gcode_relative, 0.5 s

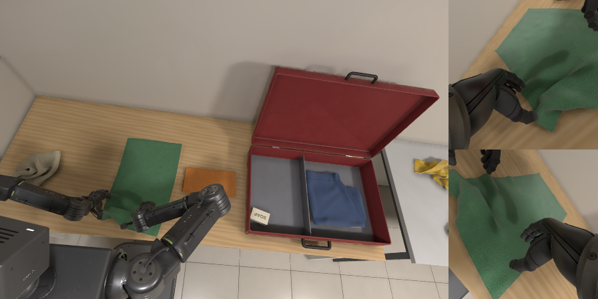R 301 -93 844, -19 -5 -98, 95 24 -20, 49, tips 13 8 105, 18 70 105, 4 71 105, -11 70 102, -23 72 91. L 331 103 844, -15 2 -99, -98 14 16, 55, tips 13 -6 105, 18 -73 105, 3 -73 105, -11 -73 102, -23 -76 91. Base. Camera 105 -328 1965, 45 -7 -89, 7 -99 12

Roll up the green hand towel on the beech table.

T1 G91 G1 X75.7 Y-8.1 Z18.8 A0.9 B-4.1 C-3.1 S71.8
T1 M100 (thumb) -0.1 -10.8 0.0
T1 M100 (index) 0.0 11.0 0.0
T1 M100 (middle) 0.0 10.8 0.0
T1 M100 (ring) 0.0 11.0 0.0
T1 M100 (little) 0.0 10.3 -2.9
T2 G91 G1 X63.8 Y-9.6 Z18.1 A-0.4 B-3.1 C1.7 S71.6
T2 M100 (thumb) -0.1 7.6 0.0
T2 M100 (index) 0.1 -7.4 0.1
T2 M100 (middle) 0.0 -7.7 0.0
T2 M100 (ring) 0.0 -7.7 0.0
T2 M100 (little) -0.2 -6.3 -3.1
